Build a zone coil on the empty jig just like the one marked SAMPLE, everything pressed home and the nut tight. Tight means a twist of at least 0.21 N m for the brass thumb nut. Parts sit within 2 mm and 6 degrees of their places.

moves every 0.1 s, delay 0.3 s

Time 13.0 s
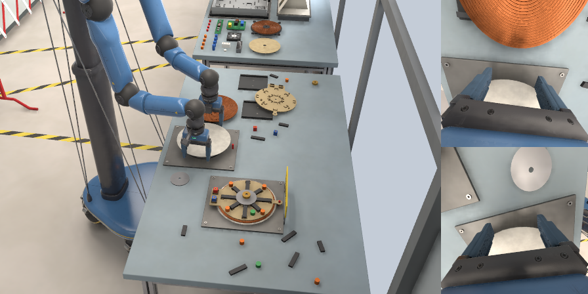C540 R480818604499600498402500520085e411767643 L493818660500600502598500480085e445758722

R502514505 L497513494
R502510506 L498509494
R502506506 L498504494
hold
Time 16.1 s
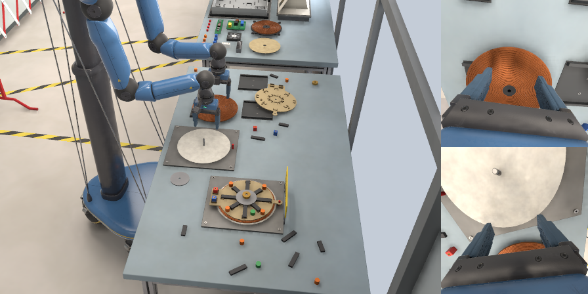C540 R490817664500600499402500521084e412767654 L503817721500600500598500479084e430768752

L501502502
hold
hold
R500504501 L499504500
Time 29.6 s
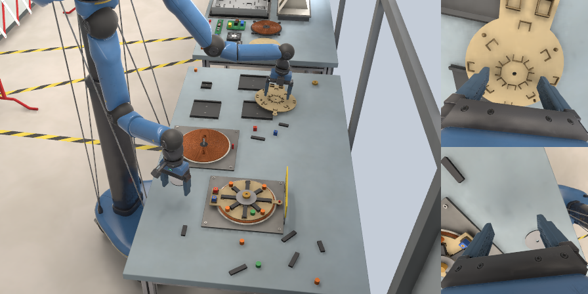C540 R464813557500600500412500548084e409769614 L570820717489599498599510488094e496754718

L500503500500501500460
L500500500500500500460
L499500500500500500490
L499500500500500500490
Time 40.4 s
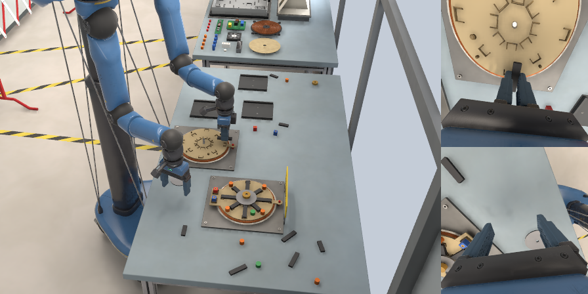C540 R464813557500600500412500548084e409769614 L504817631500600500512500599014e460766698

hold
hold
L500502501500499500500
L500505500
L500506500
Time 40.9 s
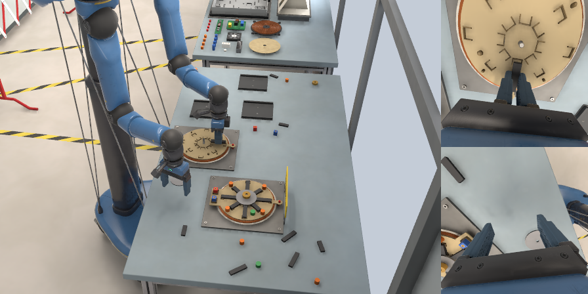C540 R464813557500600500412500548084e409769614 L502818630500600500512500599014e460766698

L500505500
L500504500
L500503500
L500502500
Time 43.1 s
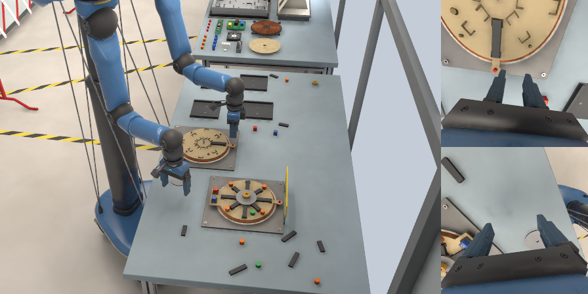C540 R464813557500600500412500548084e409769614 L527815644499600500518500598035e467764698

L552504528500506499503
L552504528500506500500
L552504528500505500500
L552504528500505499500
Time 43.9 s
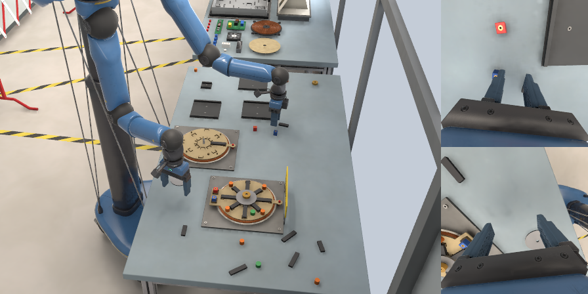C540 R464813557500600500412500548084e409769614 L571820669499600500533500594038e496752698

hold
hold
hold
L500504500
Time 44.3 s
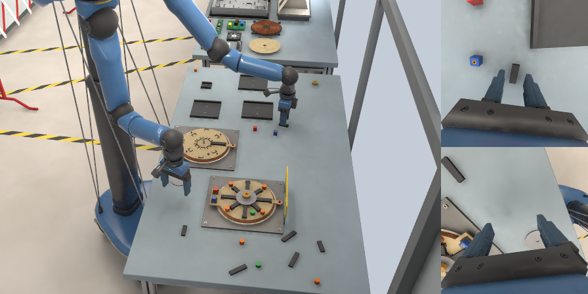C540 R464813557500600500412500548084e409769614 L575822671500600500534500594038e501748698

L500509500
L500510500
L500508500
hold
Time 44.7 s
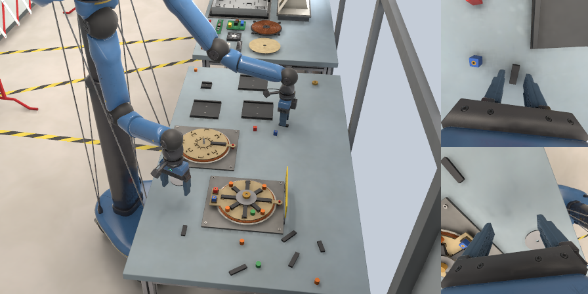C540 R464813557500600500412500548084e409769614 L574824671500600500534500594038e501748698

hold
L500500500500500500462
hold
hold
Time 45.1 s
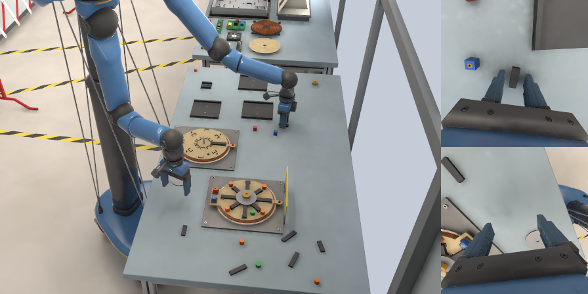C540 R464813557500600500412500548084e409769614 L575826671500600500534500594038e502747698

hold
hold
hold
hold
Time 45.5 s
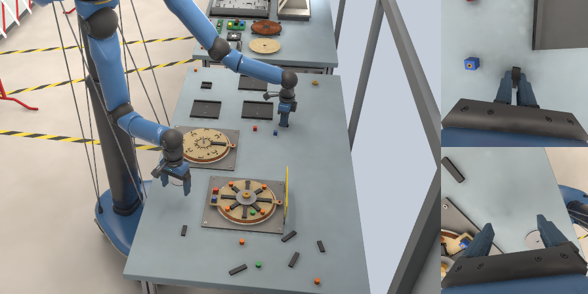C540 R464813557500600500412500548084e409769614 L575827671500600500534500594014e502747698

hold
L496488499500499500500
L489478496500498500500
L471481489500493500500
L454489483500487500500
L445494480500481500500
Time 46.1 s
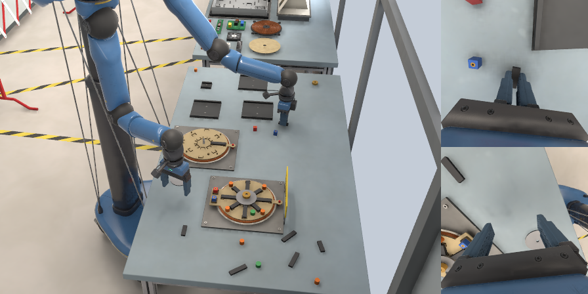C540 R464813557500600500412500548084e409769614 L571821669500600500531500595014e499750698

L444496479500477501500
L444497478500475501500
L444497478500475501500
L444496479500475501500
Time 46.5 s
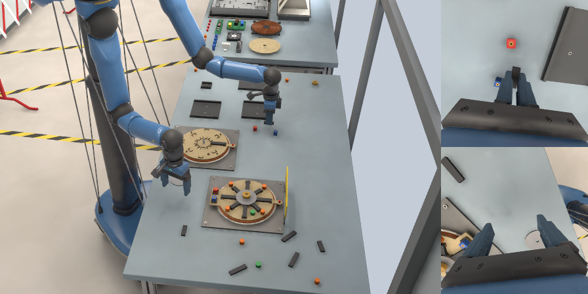C540 R464813557500600500412500548084e409769614 L551818662501600500506500600014e481761700

L444496479500474500500
L444496479500474500500
L444496479500475501500
L445497479499479501500
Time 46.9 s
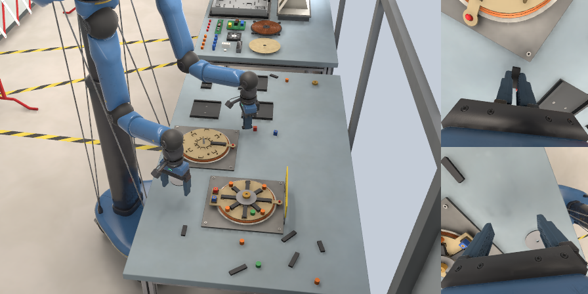C540 R464813557500600500412500548084e409769614 L524816651501600501464500593014e465766703

L449498480499484501500
L462503486500490501500
L476508491
L488507496
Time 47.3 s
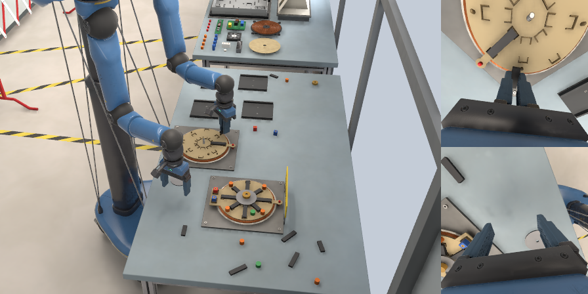C540 R464813557500600500412500548084e409769614 L503815643500600500441500580014e456768706

hold
hold
L500500500
hold
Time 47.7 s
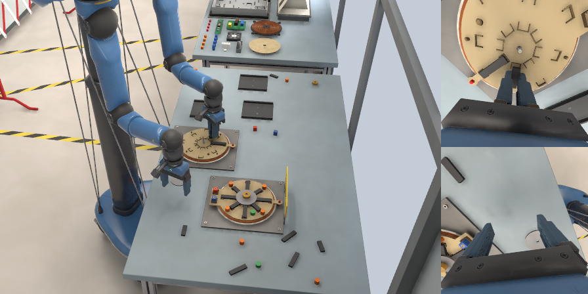C540 R464813557500600500412500548084e409769614 L497817641500600500438500578014e454768707

L500502499
L500504498
L500505499
L500505500
L500504500
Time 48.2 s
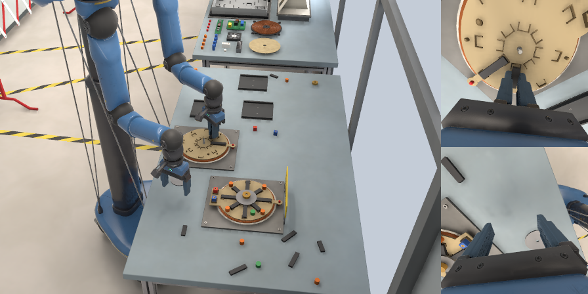C540 R464813557500600500412500548084e409769614 L497819640500600500438499578014e454768707

L500503500
L500502500
hold
hold
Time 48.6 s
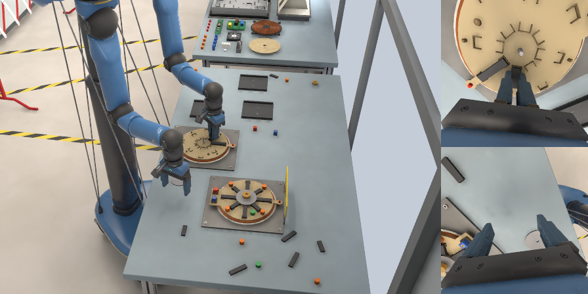C540 R464813557500600500412500548084e409769614 L497820640500600500438500578014e454768707

L500501500500499500511
L500500500
hold
hold
hold
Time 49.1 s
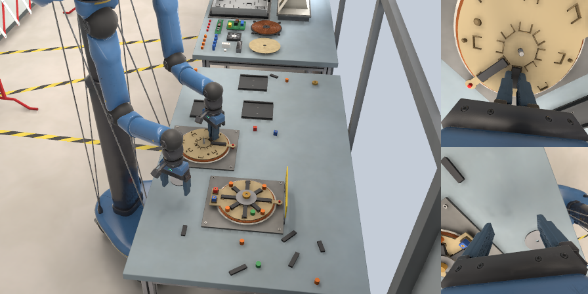C540 R464813557500600500412500548084e409769614 L497820640500600500437500578014e454768707

hold
hold
L501488503
L504478508500501500503
L514483524500503500500
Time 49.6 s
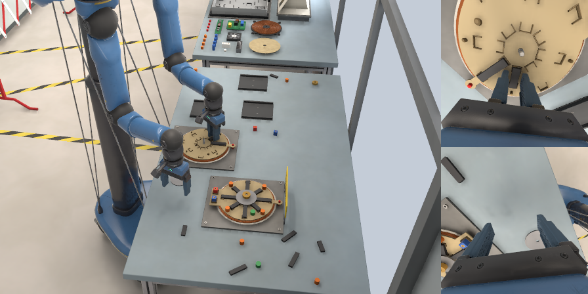C540 R464813557500600500412500548084e409769614 L497820640500600500437500578025e454768707

L524492540500504500504
L528497549500507500500
L529499551500511500505
L529500551501514500500
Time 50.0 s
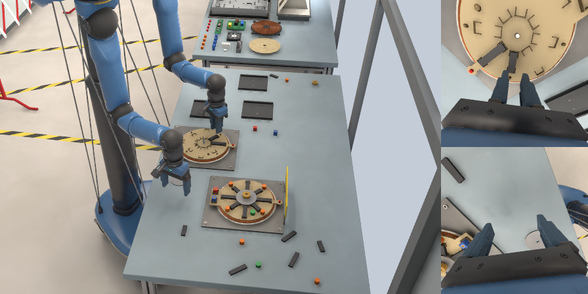C540 R464813557500600500412500548084e409769614 L503813650500600500440500580025e453769711

L529500550501516499500
L529500549501517499500
L529500550501517500503
L530500551501517500500
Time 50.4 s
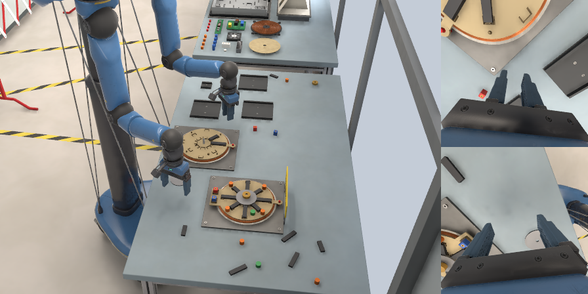C540 R464813557500600500412500548084e409769614 L515813672500600499457500590030e450769716

L530501551501517499500
L530500551501517499500
L530500551501517500500
L529500550501517500500
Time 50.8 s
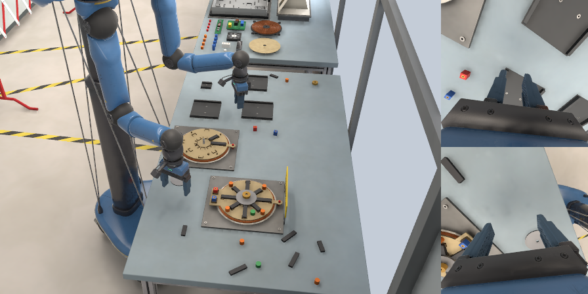C540 R464813557500600500412500548084e409769614 L529813697500600500485500599033e453769716

L529500550501517499500
L530500551501517499500
L530499551501517500500
L530499551500517500500
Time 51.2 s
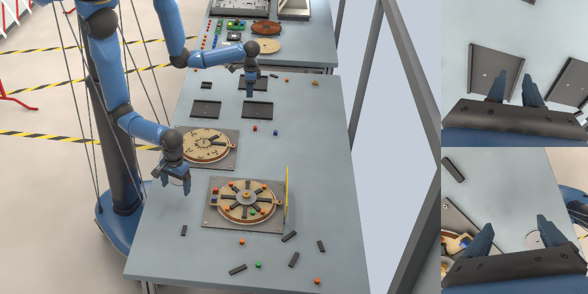C540 R464813557500600500412500548084e409769614 L540813716500600500507500600033e462768718

L530500551500517499500
L530500551501517499500
L530499551501516500500
L530499551501515500500
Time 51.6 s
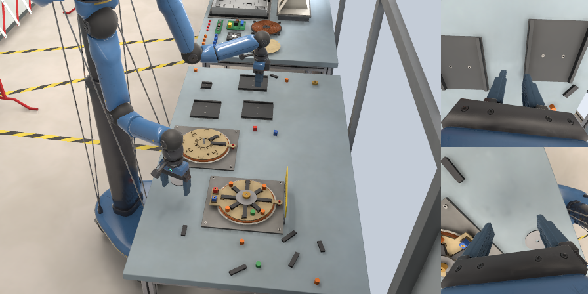C540 R464813557500600500412500548084e409769614 L553813739500600499533501595033e475764724

L530500550501513499500
L528506546501509499500
L523513540501506500500
L514519524500504500500
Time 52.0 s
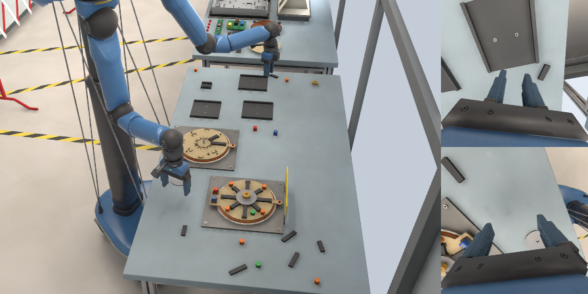C540 R464813557500600500412500548084e409769614 L567814764500600500554500584033e491756734

L505521508
L501514500501500499500
hold
hold
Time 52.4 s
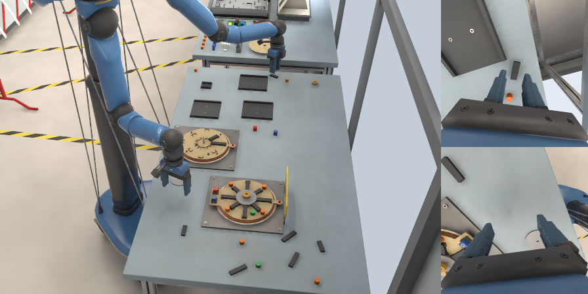C540 R464813557500600500412500548084e409769614 L572821772499600499558501581033e500748741

hold
L500504501
L500508502
L500509501
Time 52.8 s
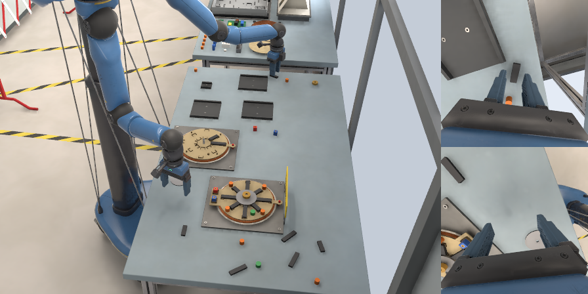C540 R464813557500600500412500548084e409769614 L572822772500600500558500582033e500748741

L500508500
L500505500
hold
hold
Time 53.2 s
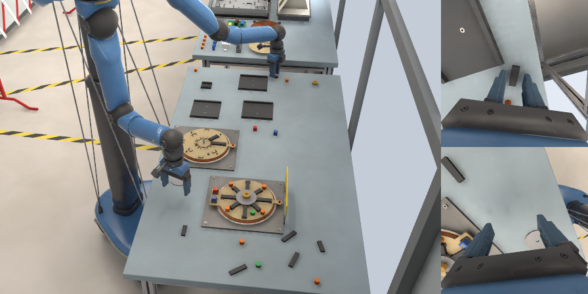C540 R464813557500600500412500548084e409769614 L572826772500600500558500582033e501747742

L499500500500500500467
hold
L500499500
hold
hold
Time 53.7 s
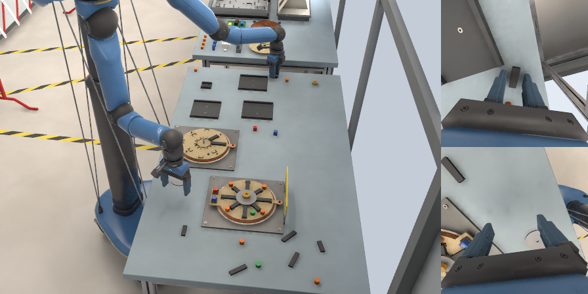C540 R464813557500600500412500548084e409769614 L572827772500600500558500582020e501747742

L500500500
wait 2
L498488497
L494478491
L482483476
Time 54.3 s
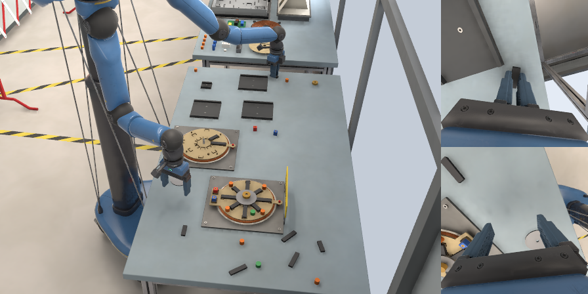C540 R464813557500600500412500548084e409769614 L572826772500600500558500582014e501747742

L471491461500501500500
L465496453500502500500
L464497452499503501500
L464499452499503501500
